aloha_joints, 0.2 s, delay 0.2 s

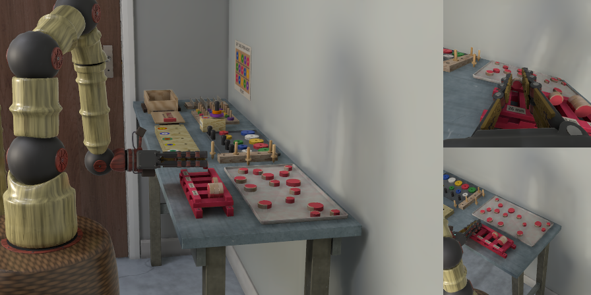R joints -47 5 53 115 -115 85 -25, 517 157 82, 95 -30 -4, -28 -91 31, 22. Torso joints 81. Base. Camera -275 -1408 600, 47 84 -27, 88 -48 1
[-0.824, 0.082, 0.929, 2.000, -2.002, 1.481, -0.428, 0.17, 0.081, 0.000, 0.000, 0.000]

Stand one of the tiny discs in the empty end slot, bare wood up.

[-0.820, 0.083, 0.928, 2.000, -2.004, 1.480, -0.429, 0.12, 0.081, 0.000, 0.000, 0.000]
